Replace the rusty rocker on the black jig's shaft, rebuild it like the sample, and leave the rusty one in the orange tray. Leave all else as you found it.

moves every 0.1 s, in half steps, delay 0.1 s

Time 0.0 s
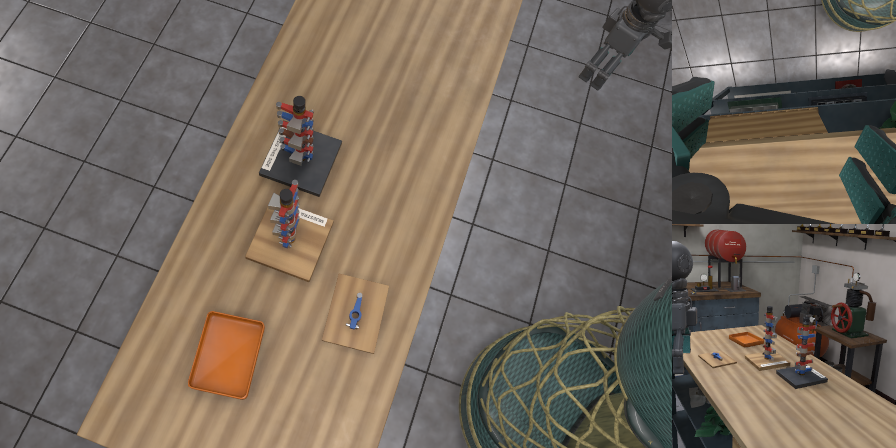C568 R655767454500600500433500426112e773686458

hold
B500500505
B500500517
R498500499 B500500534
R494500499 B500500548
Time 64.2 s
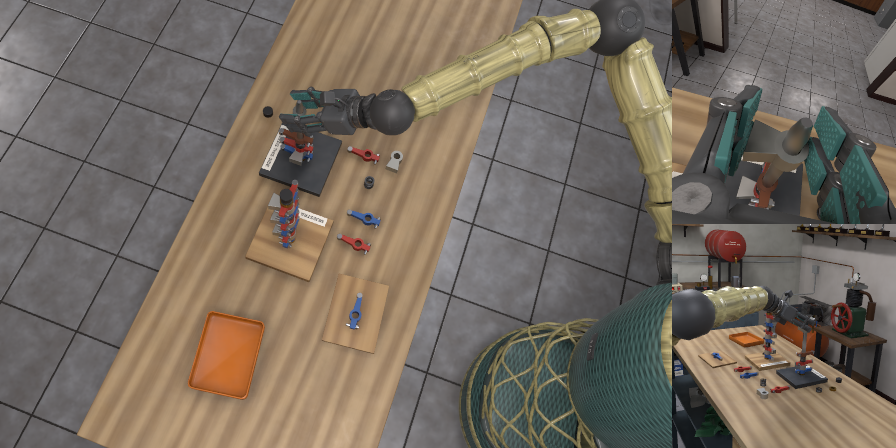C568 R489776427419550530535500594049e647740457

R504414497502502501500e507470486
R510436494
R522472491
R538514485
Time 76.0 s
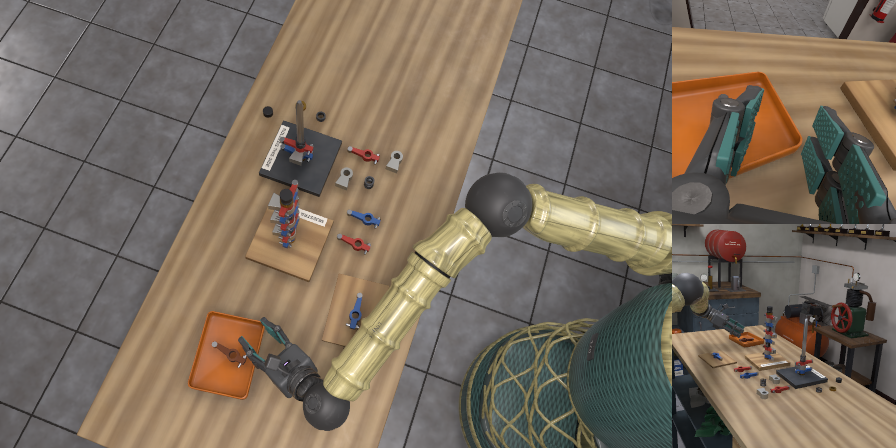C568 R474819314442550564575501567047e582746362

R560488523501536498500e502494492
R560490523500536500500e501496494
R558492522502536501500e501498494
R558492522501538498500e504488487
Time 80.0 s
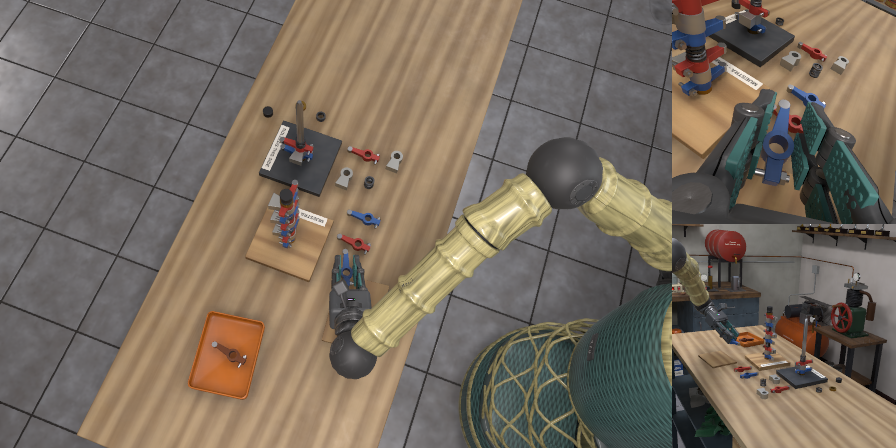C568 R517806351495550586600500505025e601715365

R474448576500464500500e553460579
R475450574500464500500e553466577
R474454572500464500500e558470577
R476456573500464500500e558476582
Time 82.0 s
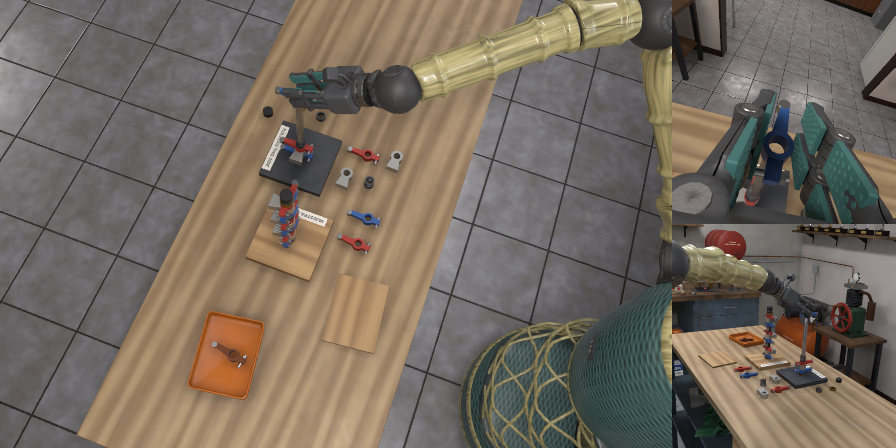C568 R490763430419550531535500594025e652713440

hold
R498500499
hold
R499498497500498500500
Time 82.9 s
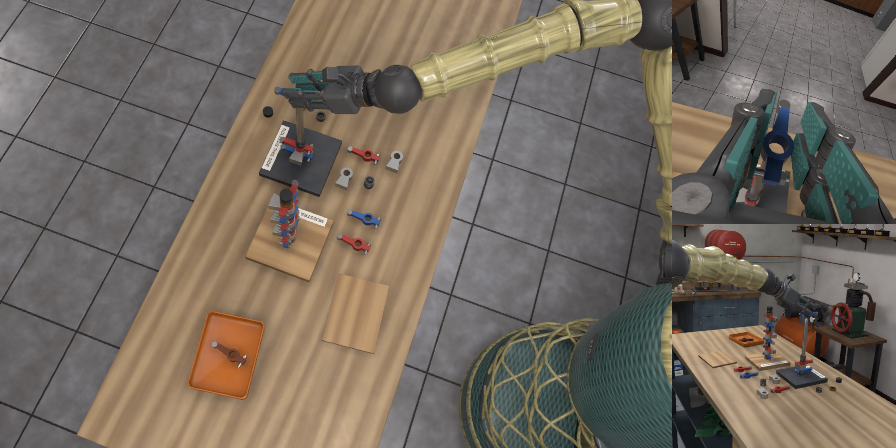C568 R490763429419550530535500594025e652713440

R501526498
R499534497e492512507
R500542500e490518511
R500564500e487524514
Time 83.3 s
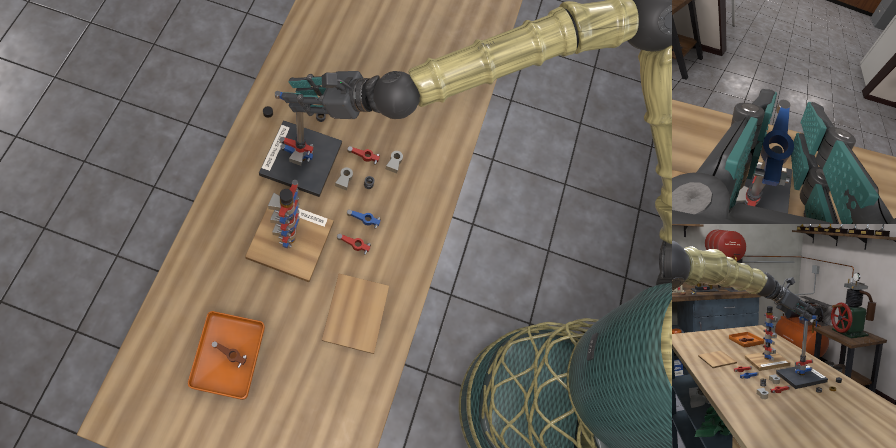C568 R490768429419550531536500593025e651714441

R499586497e480532517
R499598497e477538520
R499602497e473544523
R499596497e474546521
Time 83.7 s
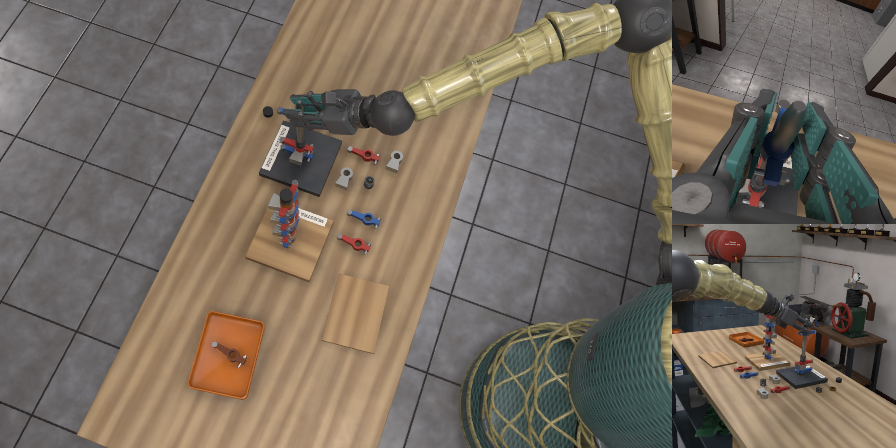C568 R490785430419550531536500593025e647721444

R501584498e478542518
R501558498e484532514
R501534498
R501516498
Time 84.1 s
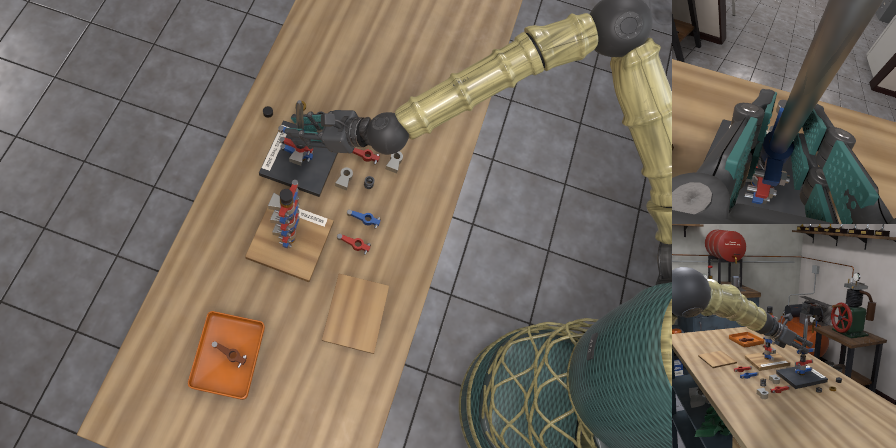C568 R490804430419550531536500593025e642729448

hold
hold
R499502497500500500521
hold
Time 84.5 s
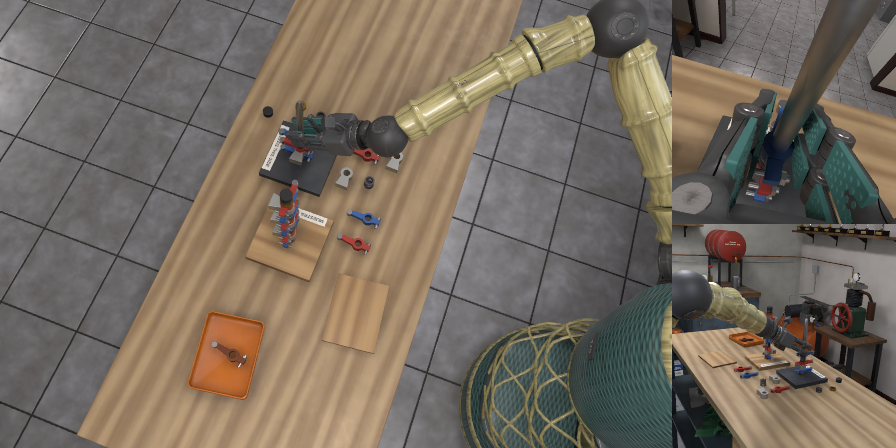C568 R490805430419550531536500593025e642730449

hold
hold
hold
hold
R508500497
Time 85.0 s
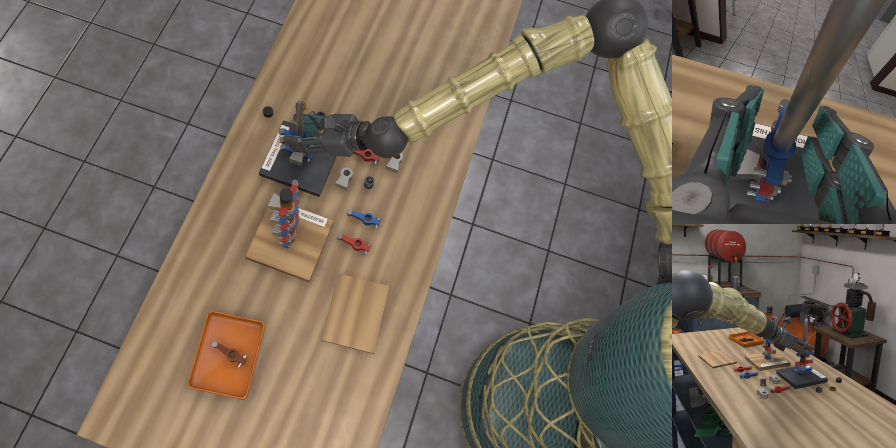C568 R490806429419550531536500593047e642731449

R522502491
R541508480500502500509
R557518470e527504518
R566528465500502500522e529510523
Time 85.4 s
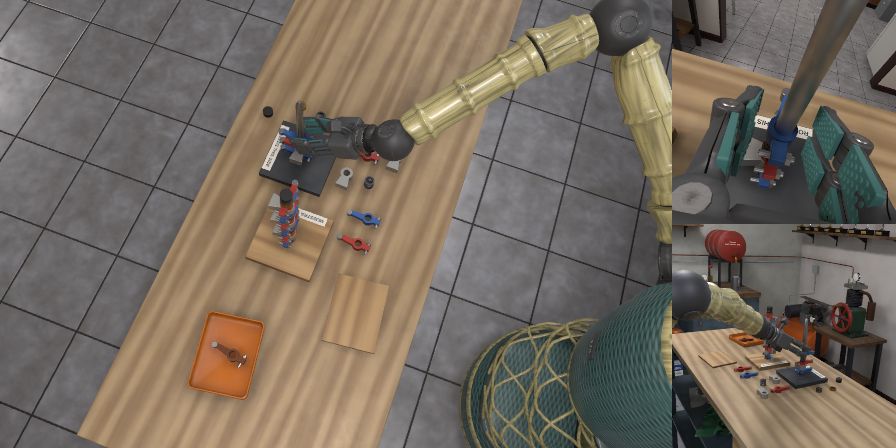C568 R495807427419550531536500593047e644730450

R570536465500502500500e527510522
R569542467500504500504e522512519
R565548467e514518518
R548548475e505520513
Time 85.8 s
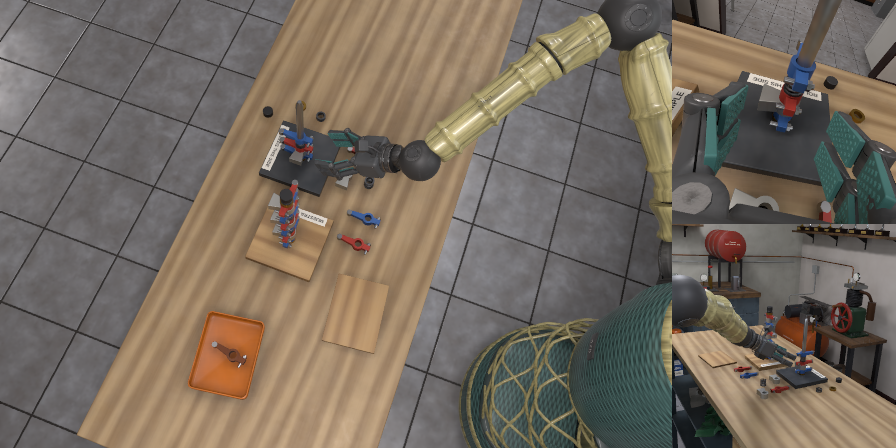C568 R510814420420550533538500592071e650732455

R527542486e496518509
R510528494e492512503
R502512496e495506502
Re497504501
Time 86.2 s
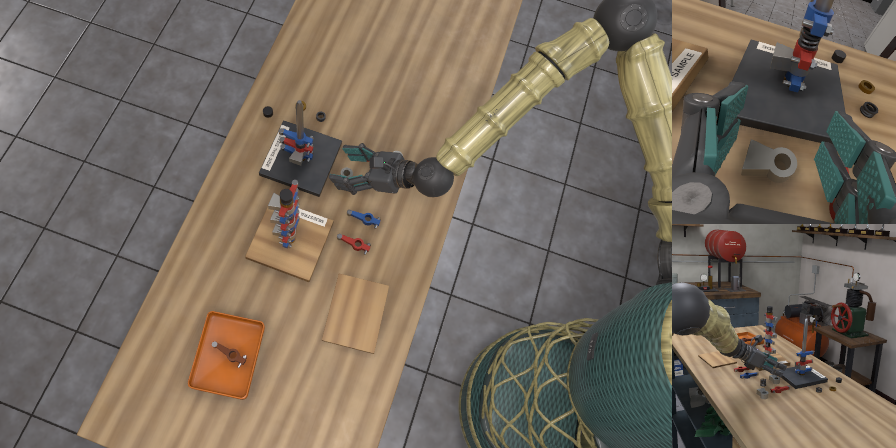C568 R517823417420550533539500592071e651736457

hold
hold
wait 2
R502498501
hold
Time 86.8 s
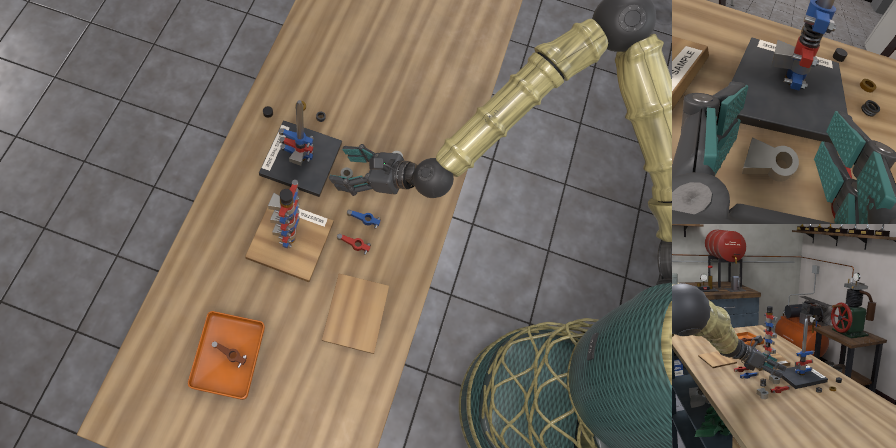C568 R517823416420550533539500592071e650737457

hold
R501500498
hold
R500502500
R500516500
R500532500
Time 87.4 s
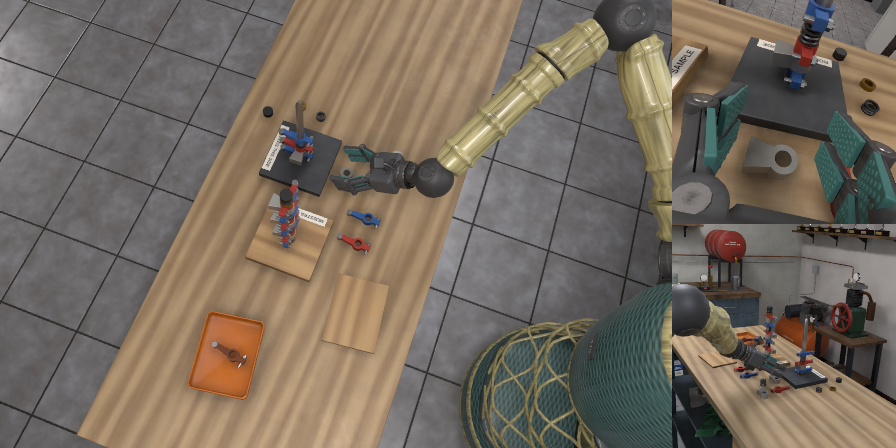C568 R518824417420550533539500592071e651737458

R500536500
R500528500
R501516498
R501504498
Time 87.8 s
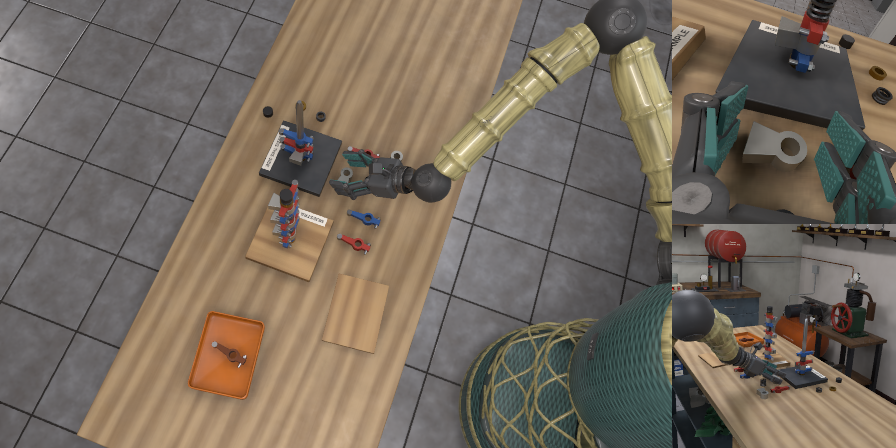C568 R518831417420550533539500592071e648740458

hold
hold
R500498500500500500460
R500498500500500500460
R500500500500500500460
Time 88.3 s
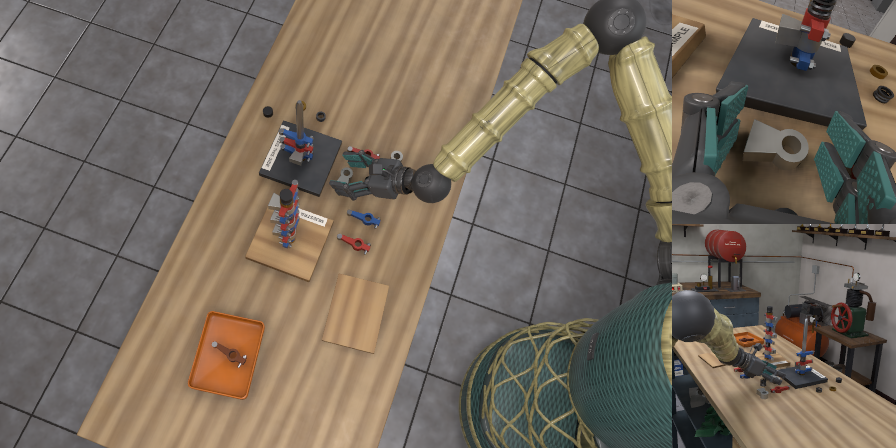C568 R518831417420550533539500592070e648740458

R501500498501500498460
R501496498501500498490e502502501
R498482499500500500490
R495460502499500502490
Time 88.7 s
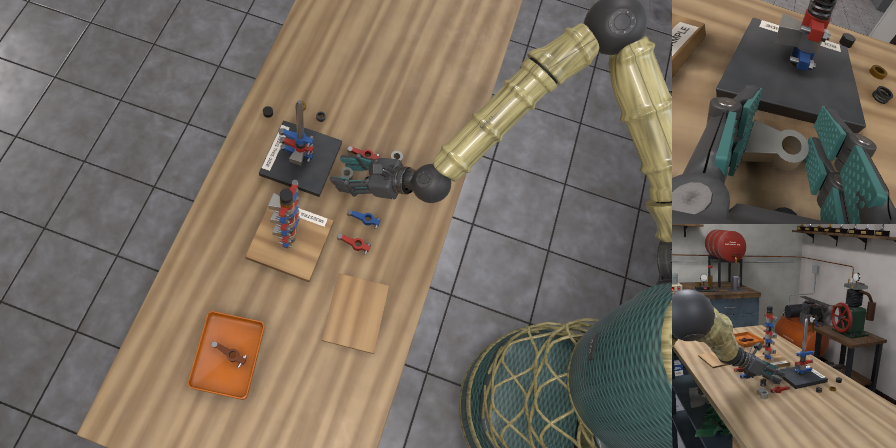C568 R518831417420551533539500592049e648740458

R488432503
R482414505e523454485
R479404506501498498500e527452482
R479402507e526450479
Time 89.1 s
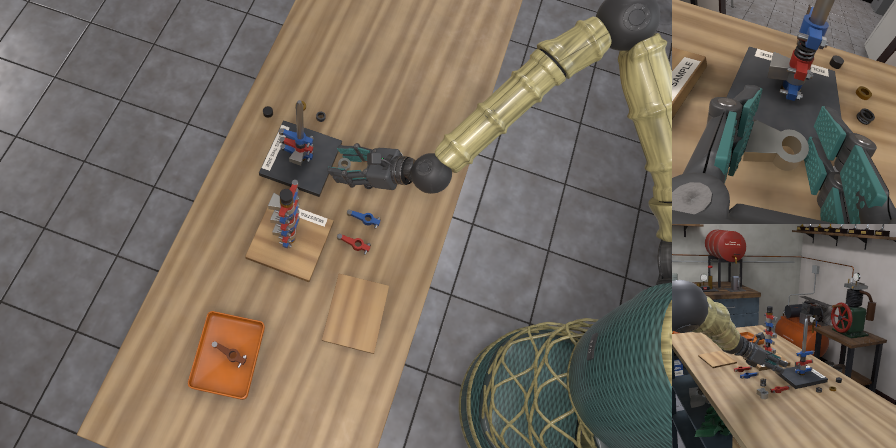C568 R515817418420550533538500592049e652733456

R479402507e522452477
R479402507
R479404507501498503500
R476402508e518462477
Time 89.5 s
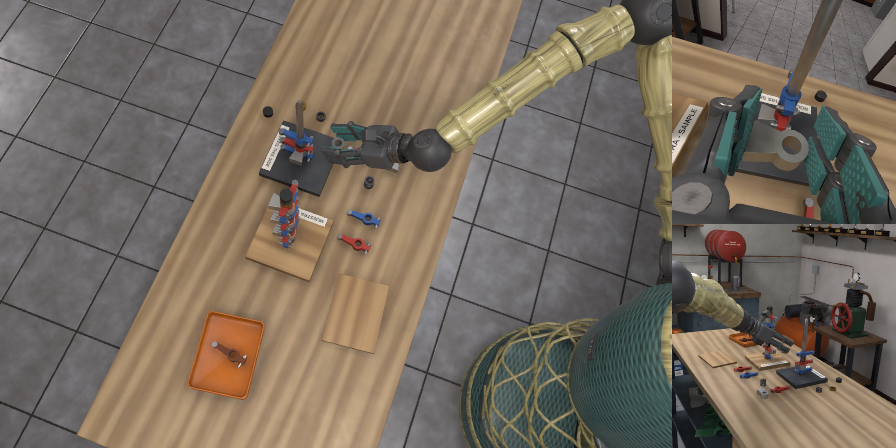C568 R511796419420551532538500593049e657723451

R473402509500498500500e511466477
R468406511e506468474
R463410513e495472473
R455420516e485480475
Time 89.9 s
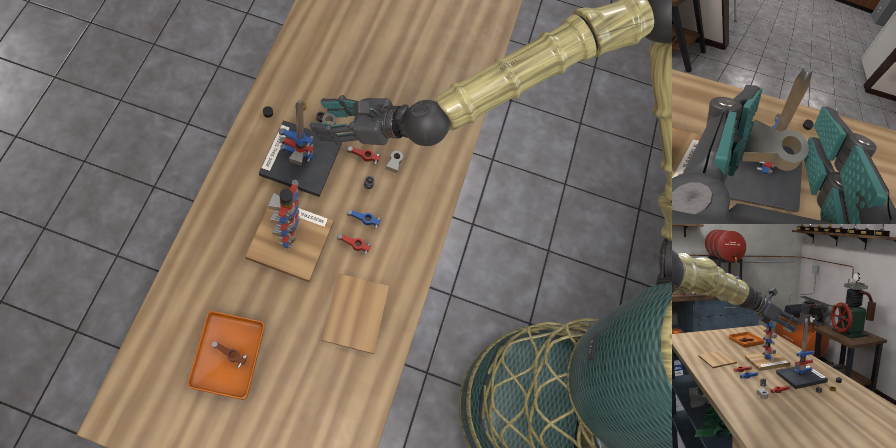C568 R504775422419550531536500593049e660714446

R447444521502498501500e473492478
R443472521e464504482
R454494517e467508490
R471508508e477510498
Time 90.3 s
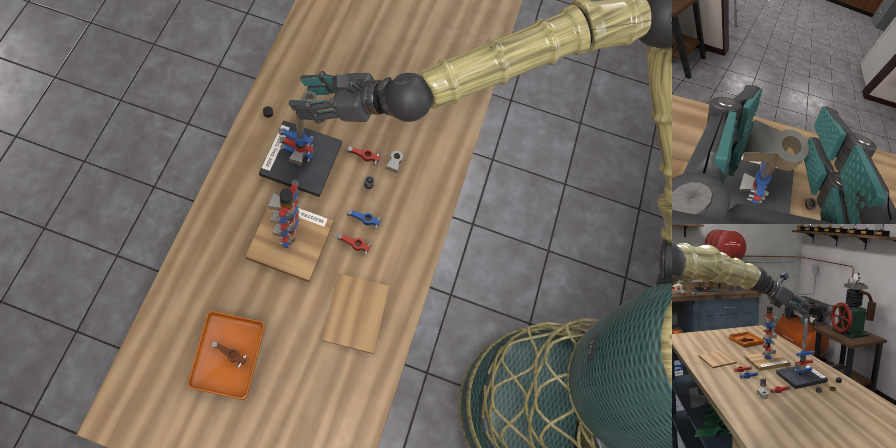C568 R493762426419551530535500594049e654712440

R488506503
R497502501
hold
hold
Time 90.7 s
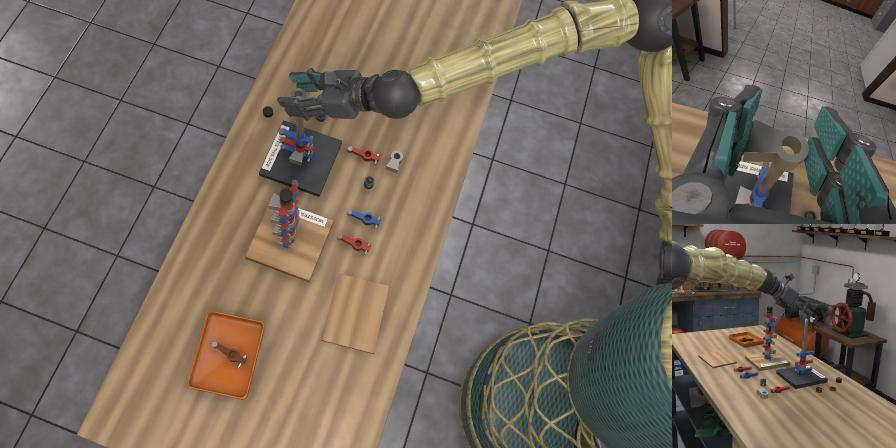C568 R489763427419550530535500594049e651714440

R501512498500498500500
R501524498
R500532500500498500500
R501538498
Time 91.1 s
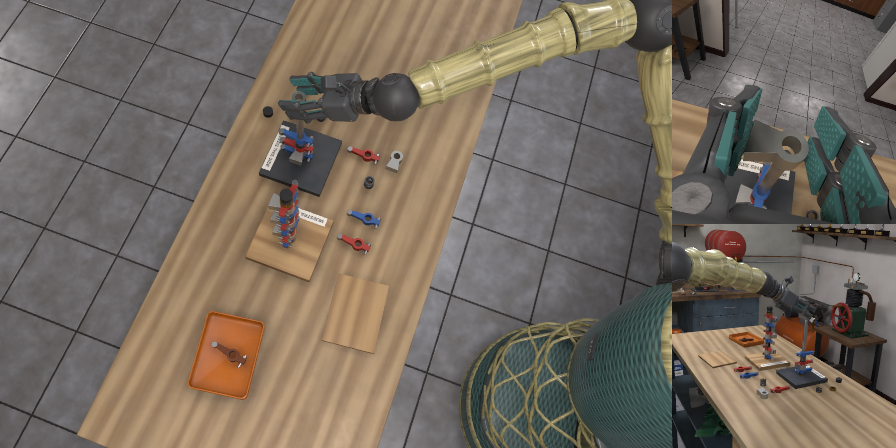C568 R489767427419550530534500594049e651714441

R501554498e490522515
R501574498e484532519
R500592500e481536520
R501594498e479540521
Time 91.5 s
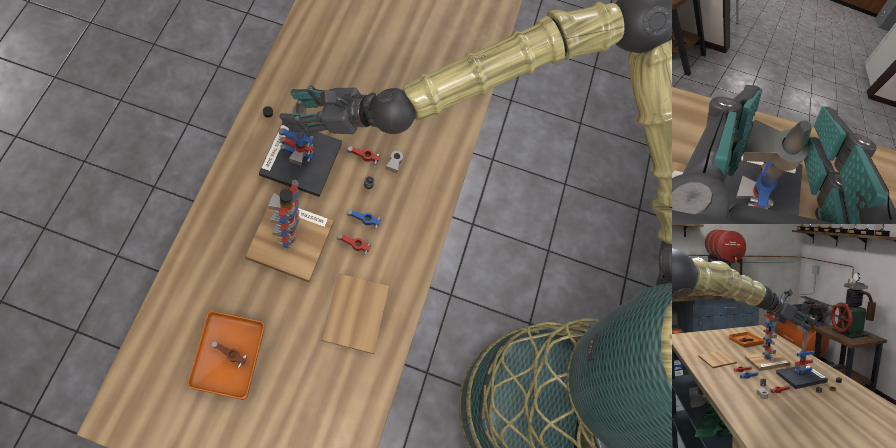C568 R489781427419550529534500594049e648719443

R501584498e479540521
R501572498e482536518
R501552498
R501532498
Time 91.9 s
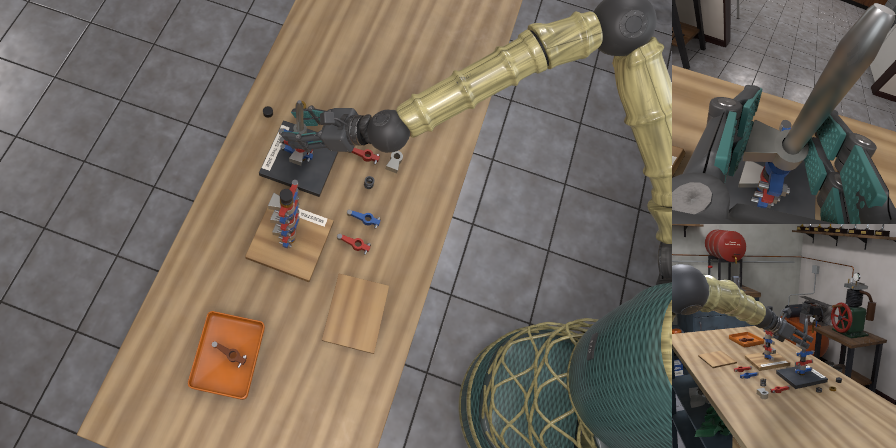C568 R489799427419550529534500594049e644727447

R501514498
hold
R501500498498500499500
hold
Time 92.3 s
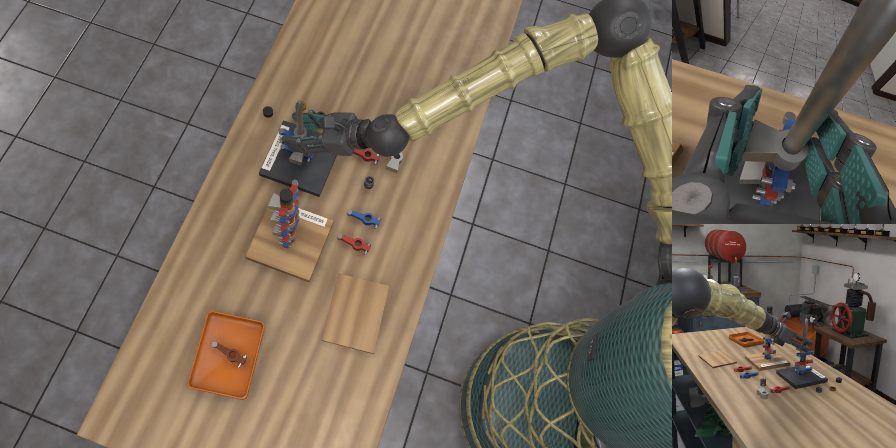C568 R489801427418550529534500594049e642729448

hold
R501502498500500500521
hold
hold
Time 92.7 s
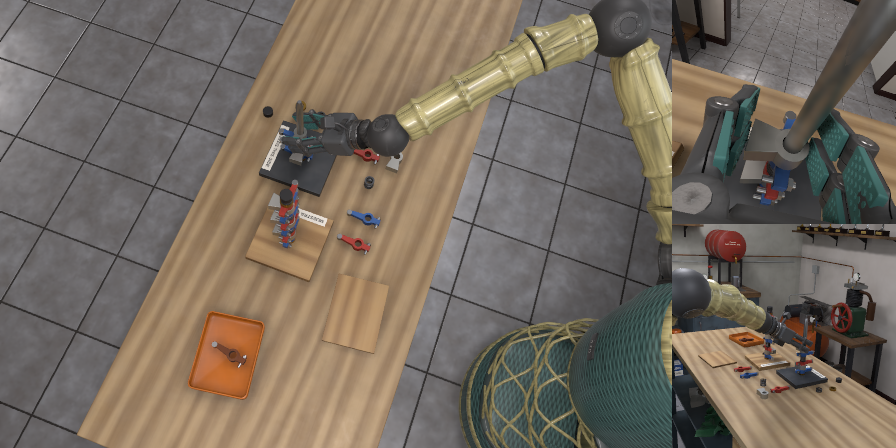C568 R490802427418550529534500594061e643729448

hold
R501496498
R516490494
R538482490500500500494
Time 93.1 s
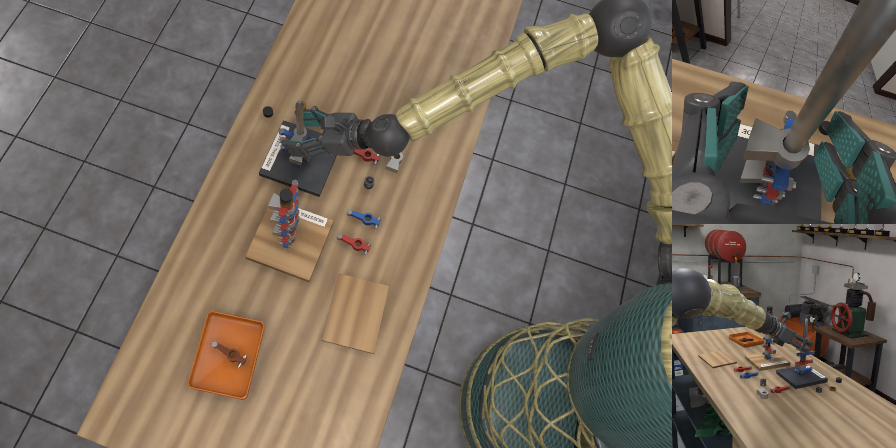C568 R490801427418550529534500594071e643729448

R568482489e554488522
R589492490500500500486e571494532
R596516500500502500500e572508540
R590536511501502498492e567522544
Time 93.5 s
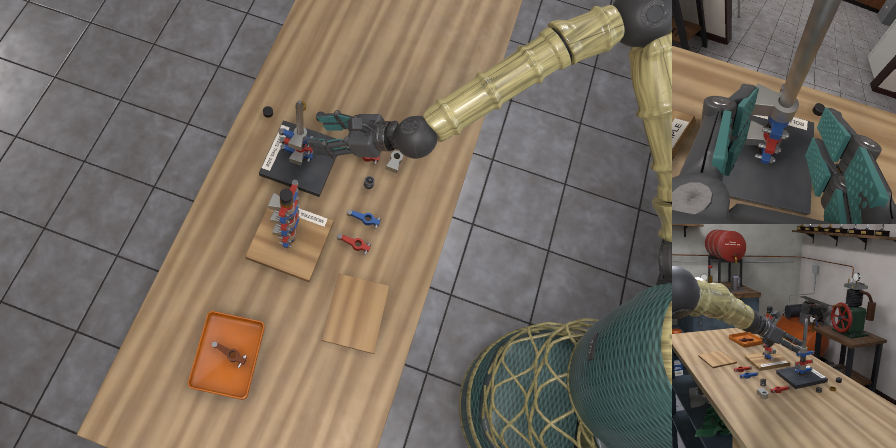C568 R506799425418550529534500594055e654727453

R583556521
R577566524498502499500
R570572525
R561572521e541554540
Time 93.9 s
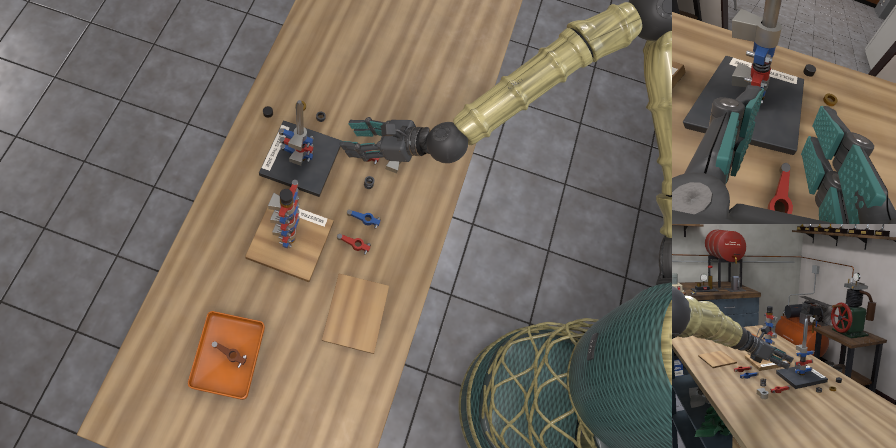C568 R524811430419550530535501594047e668734463

R542562514
R521548508
R508526502
R503508499
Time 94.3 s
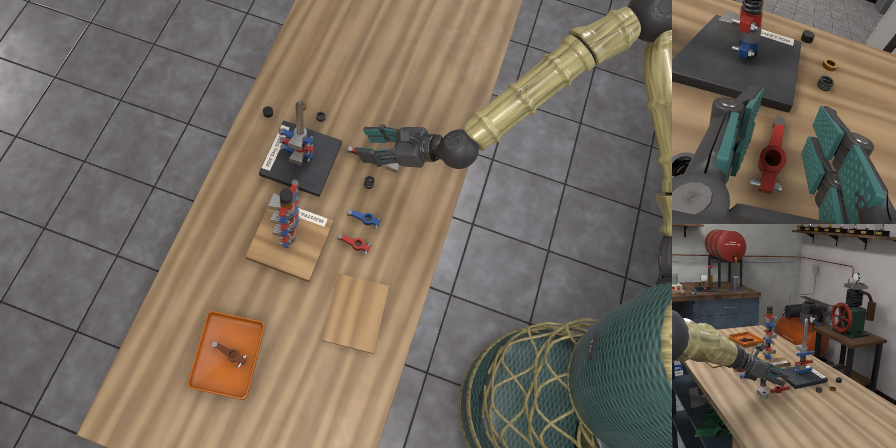C568 R532824433419550530535500594047e673744469

hold
hold
R497514501
R497528501
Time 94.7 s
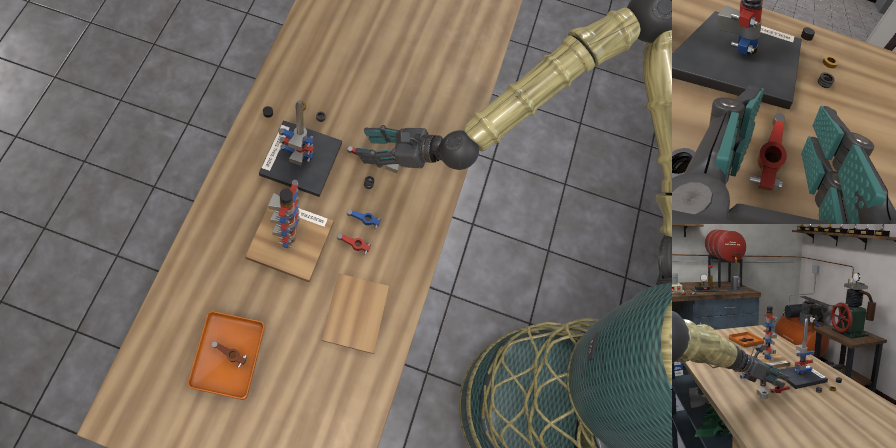C568 R532824433419550530535500594047e674744470

R497532501
R500524500502502501500
R501514498
R501504498500500500500
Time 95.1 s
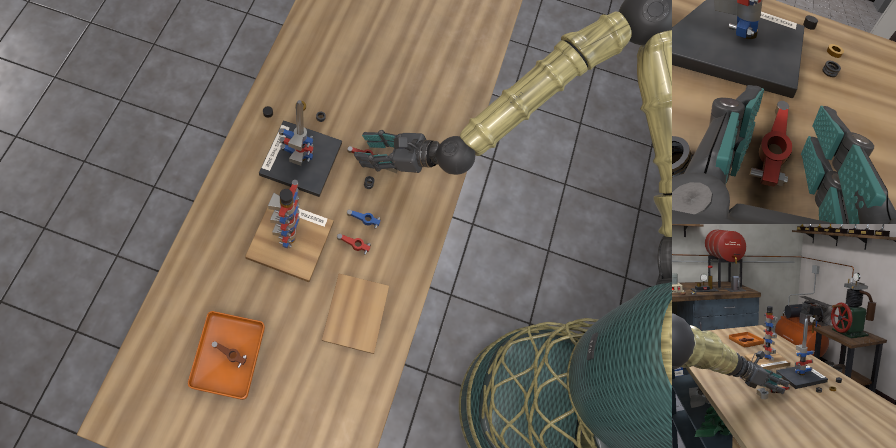C568 R532831433419550531536500593047e671747470

hold
hold
R499498497500500500460
R499498497500500500460
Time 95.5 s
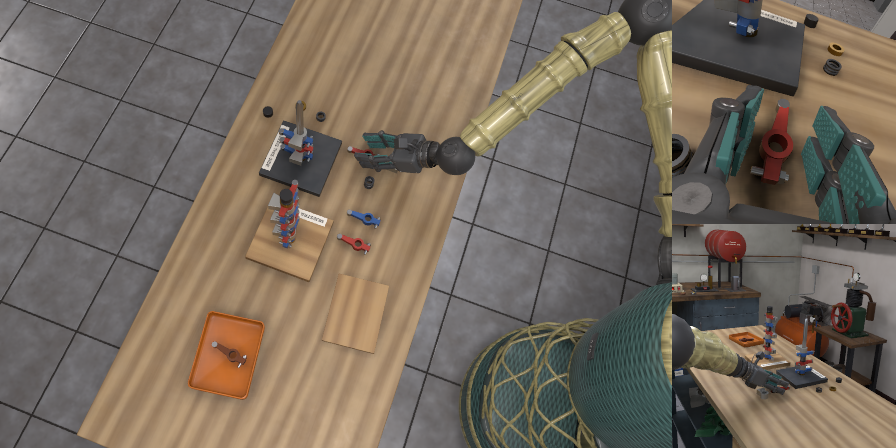C568 R532831433419550531536500593047e671747471

R501498498500500500460
R500500500500500500474
R500496500
R498478499e507492499
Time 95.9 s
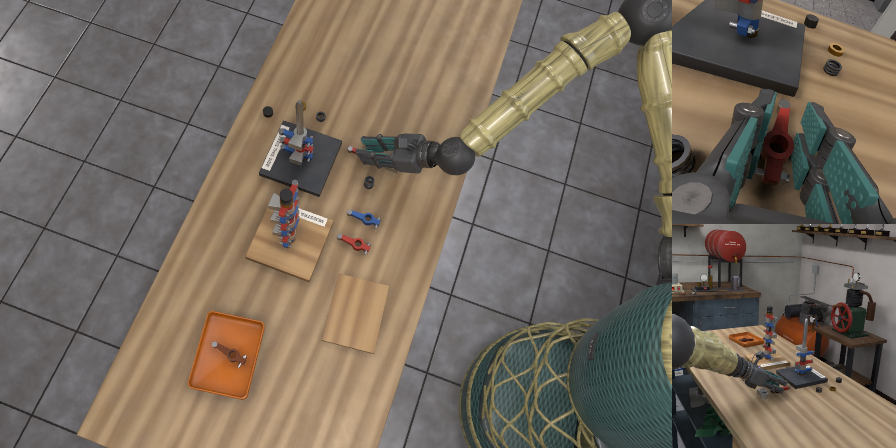C568 R532831433419550531536500593026e671747470

R496452498e512478493
R488424497e514458485
R479404497e511446477
R472396498e508440470
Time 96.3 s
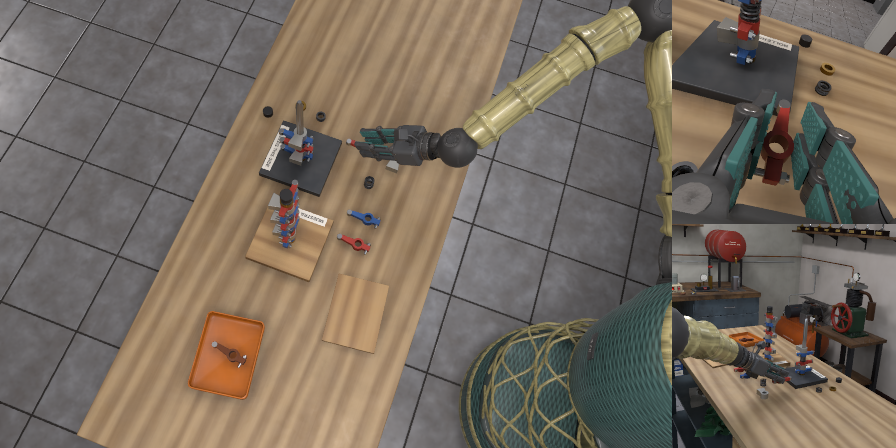C568 R530819433419550531536500593025e673743469

R470394497e505440467
R469396496e501440465
R466396497e498442463
R464398496e494446462
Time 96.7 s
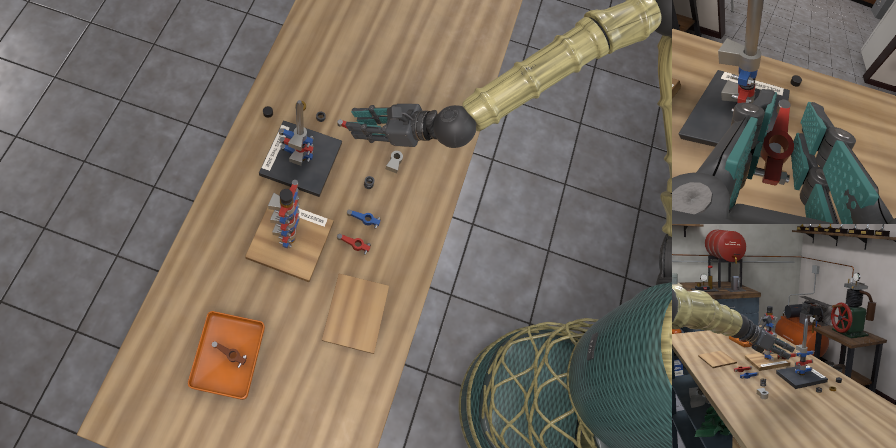C568 R523796432419550531536500593025e674729462

R462398497e491450460
R455400496e484454459
R449404495502500501500e477458460
R439414493e462464459
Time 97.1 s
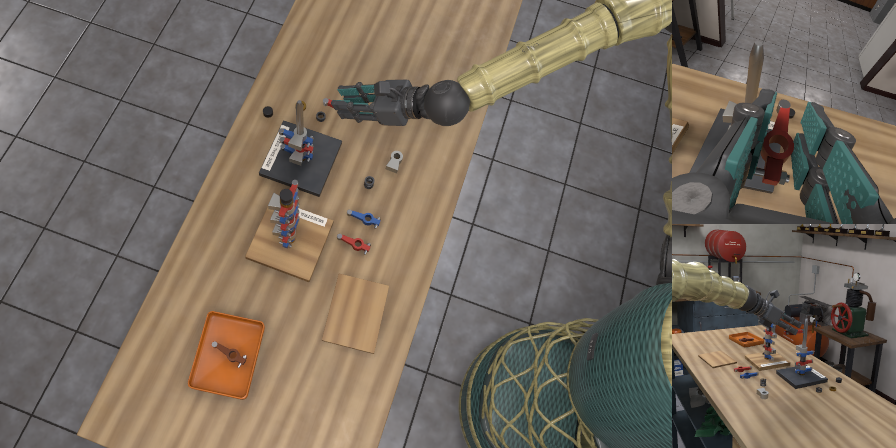C568 R514774432419551531536500593025e672718453

R430426493e451472458
R420458494e436488462
R417488493e427502467
R434510494e440508477
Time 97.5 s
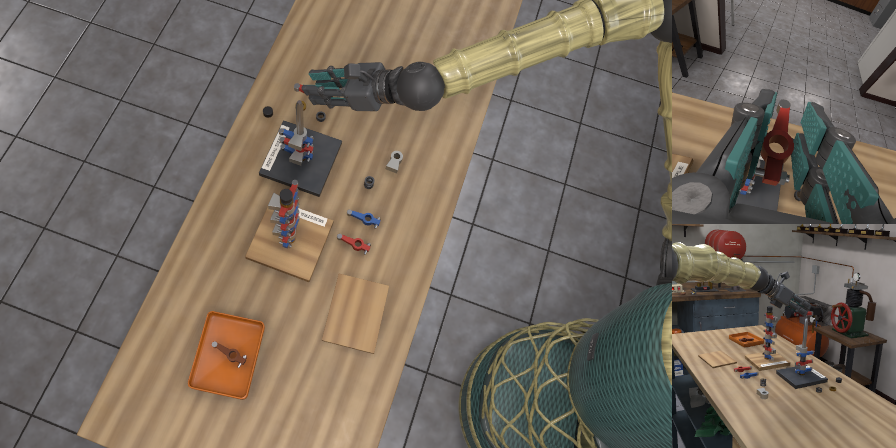C568 R498761430420551531536500593025e661712444

R460516496e461510490
R485510499
hold
hold
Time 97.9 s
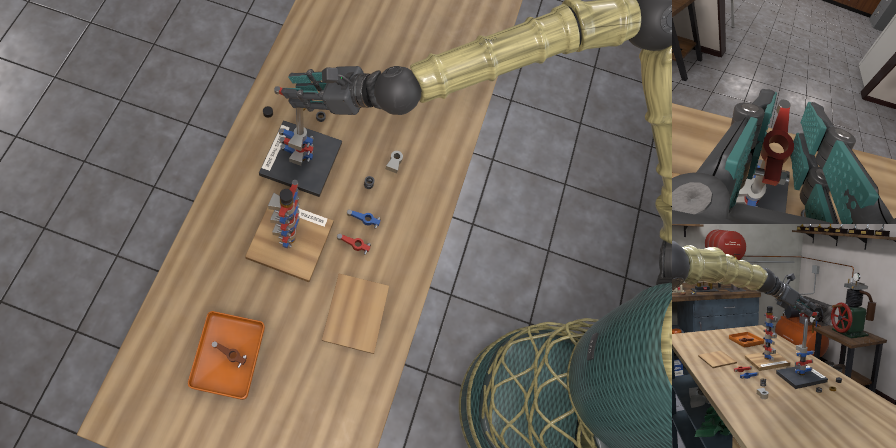C568 R490763430419550531536500593025e652713440

hold
R501514498
R500528500
R498538499
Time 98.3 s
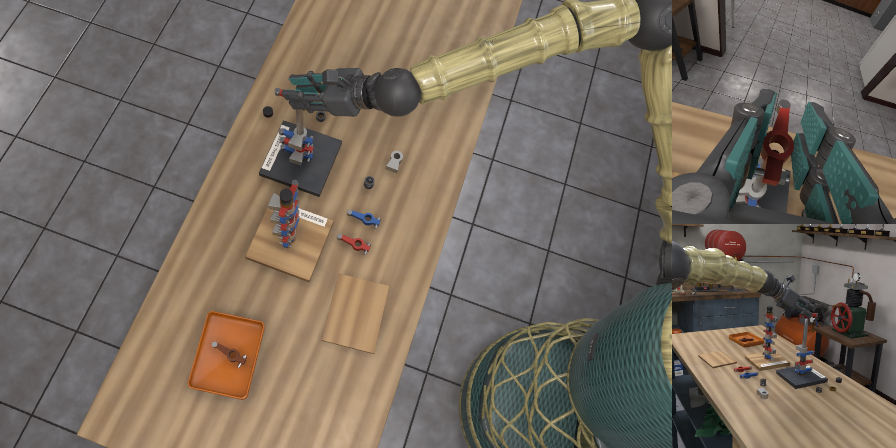C568 R490765429419550531536500593025e652714441

R501548498
R501570498e485528517
R498592499e480540523
R498598499e478542523
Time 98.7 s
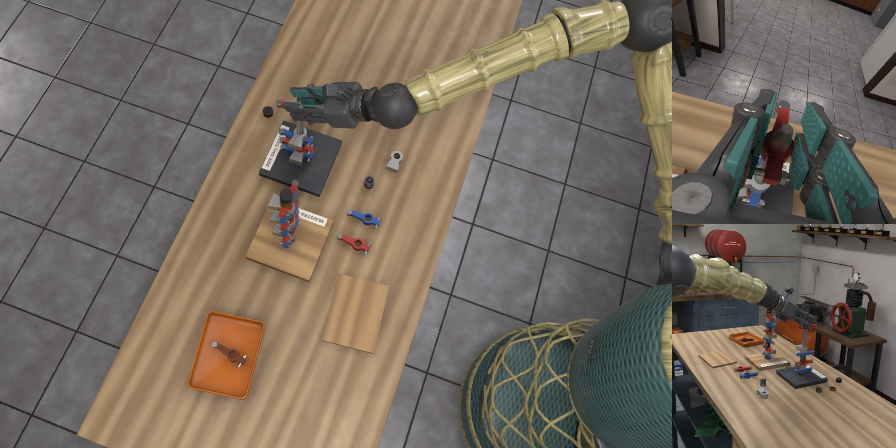C568 R490779430419550531536500593026e649717443

R498586499e479540521
R501564498
R501540498
R500516500
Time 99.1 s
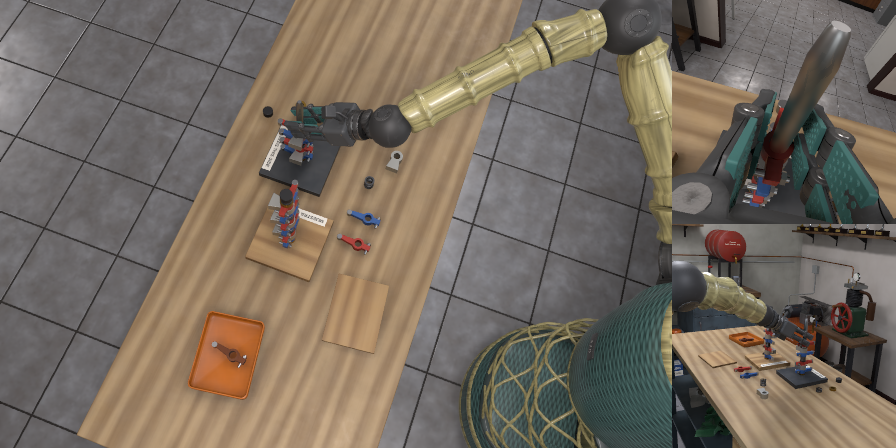C568 R490796430419550531536500593025e645725447

hold
hold
R499504497500498500521
hold
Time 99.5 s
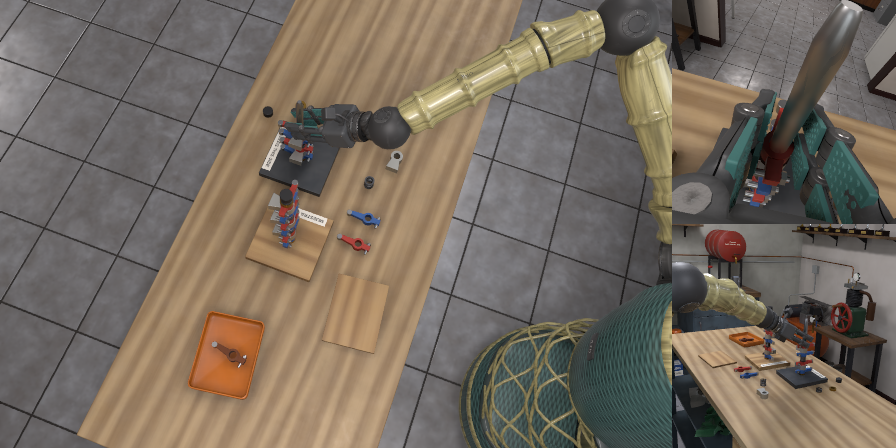C568 R490796430419550531536500593026e644726447

R500500500500500500500
hold
R506492496
R520482492
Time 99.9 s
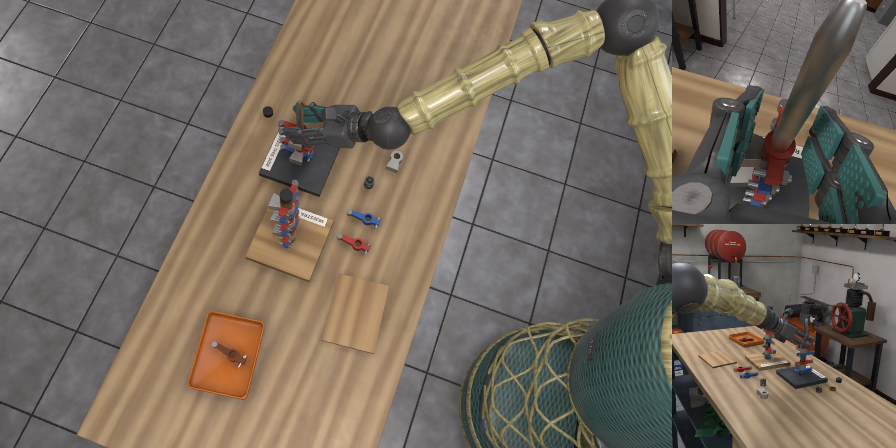C568 R490797430419550531535500594047e644726447

R539466484e536480504
R556450476e553470506
R567446473e561468507
R570458472e561472507
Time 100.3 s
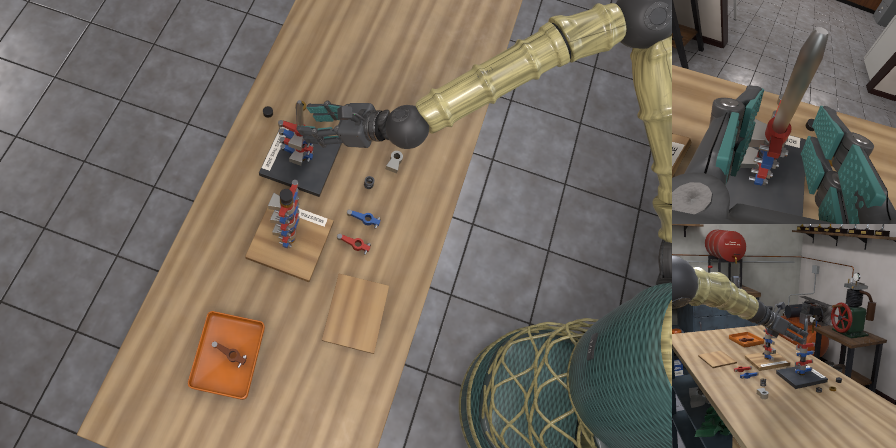C568 R500789426419550531535500594047e652722448

R571488473498500499497e554486513
R570524472e541504520
R563554475e526520524
R555574478e512530526
